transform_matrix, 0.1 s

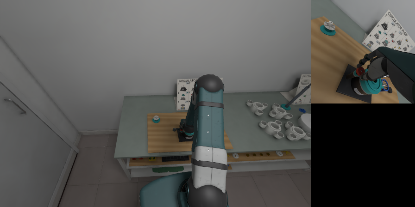R 514 -139 872, 0 0 -100, 95 -32 0, 2, tips 1 35 124, 26 58 125, 6 45 77. Camera 18 159 1739, 67 -12 -73, -18 -98 0
matrix: 0.321 0.947 0.001 0.514 0.947 -0.321 -0.002 -0.139 -0.002 0.001 -1.000 0.872; gripper: 0.002; thumb: 0.001 0.035 0.124; index: 0.026 0.058 0.125; middle: 0.006 0.045 0.077

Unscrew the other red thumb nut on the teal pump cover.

matrix: 0.322 0.947 0.001 0.515 0.947 -0.322 -0.003 -0.140 -0.003 0.002 -1.000 0.871; gripper: 0.003; thumb: -0.003 0.033 0.124; index: 0.031 0.061 0.125
